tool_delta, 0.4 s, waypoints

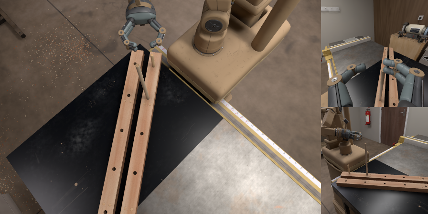R -65 469 304, 8 18 -98, -100 -2 -9, 32, tips 0 -23 108, 10 22 109, -10 23 110. Camera 815, -5 95 30, 100 5 0

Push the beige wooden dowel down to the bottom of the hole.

R507501461500500500504t500497500i500503500m500502500
